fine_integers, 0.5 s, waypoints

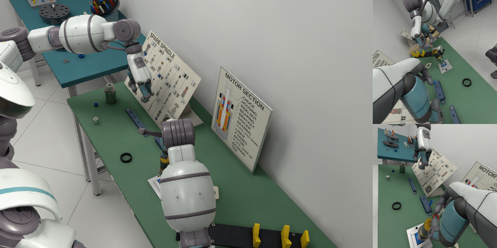R 593 -18 215, -10 14 -98, 71 70 3, 6, tips 24 38 134, 27 73 136, 9 55 79. L 636 264 220, -1 0 -100, -5 100 0, 26, tips 24 -26 133, 25 -90 136, 8 -55 93. Base. Camera 162 -707 1143, 42 57 -70, 84 -54 7
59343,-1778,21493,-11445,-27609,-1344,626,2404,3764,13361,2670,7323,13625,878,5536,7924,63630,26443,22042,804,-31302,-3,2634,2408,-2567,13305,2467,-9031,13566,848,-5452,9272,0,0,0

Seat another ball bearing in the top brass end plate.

59337,-1766,20140,-11448,-27605,-1339,0,2490,4313,13147,2765,6757,13369,879,5544,7925,63631,26444,22040,803,-31303,-4,2658,2412,-2568,13301,2466,-9035,13561,849,-5453,9284,5,17,-2
